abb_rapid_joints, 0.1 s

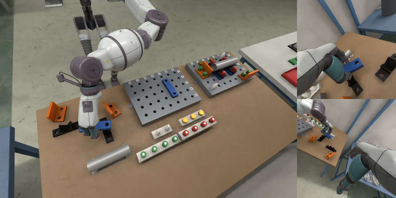R joints 96 89 -32 131 -94 86 -139, 543 -404 315, 0 0 -100, 100 0 0, 119, tips 21 -14 152, 30 130 154, 6 130 155. L joints 116 13 -81 75 53 -71 50, 911 -132 105, 1 0 -100, -97 26 -1, 30, tips 22 -32 153, 33 -82 154, 9 -82 154. Torso joints 351. Base. Camera 1169 -41 674, -45 27 -85, 38 92 9
T_ROB_R: MoveAbsJ [95.8,89.2,-31.7,130.8,-94.3,86.0,-138.6], vmax, fine, tool0;
T_ROB_R: g_MoveTo 119.0;
T_ROB_R: Set_thumb [21.3,-13.6,151.9];
T_ROB_R: Set_index [29.9,129.6,153.6];
T_ROB_R: Set_middle [5.8,130.3,154.5];
T_ROB_L: MoveAbsJ [116.2,13.1,-80.6,75.3,53.5,-70.5,49.7], vmax, fine, tool0;
T_ROB_L: g_MoveTo 29.8;
T_ROB_L: Set_thumb [21.7,-32.1,152.8];
T_ROB_L: Set_index [33.3,-82.3,154.4];
T_ROB_L: Set_middle [9.4,-82.3,154.2];
Set_torso [350.8];
Set_base [0.0,0.0,0.0];

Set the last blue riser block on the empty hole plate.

T_ROB_R: MoveAbsJ [95.7,89.2,-31.7,130.8,-94.4,86.0,-138.6], vmax, fine, tool0;
T_ROB_R: Set_thumb [21.2,-13.5,151.9];
T_ROB_R: Set_index [30.0,129.5,153.6];
T_ROB_L: MoveAbsJ [115.8,19.8,-78.9,80.3,60.0,-67.4,37.8], vmax, fine, tool0;
T_ROB_L: g_MoveTo 15.1;
T_ROB_L: Set_thumb [24.6,-62.4,143.0];
T_ROB_L: Set_index [31.4,-67.9,150.3];
T_ROB_L: Set_middle [7.9,-68.9,148.8];
Set_base [0.0,0.1,0.0];
